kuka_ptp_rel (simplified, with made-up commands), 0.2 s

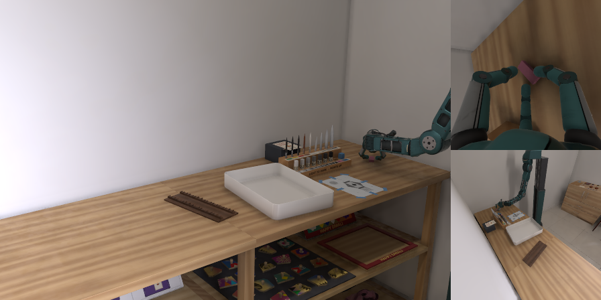R joints -28 14 70 -87 -58 -87, 593 71 36, 60 -35 -72, -62 36 -70, 34, tips 0 -25 153, 22 13 153, -22 13 152. Torso joints 702. Base. Camera -1416 1218 747, 93 -22 -30, -23 -97 0

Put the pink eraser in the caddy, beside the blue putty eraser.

PTP_REL {A1 -0.24, A2 0.51, A3 -2.59, A4 -1.27, A5 -0.52, A6 2.57}
GRIP(34.5)
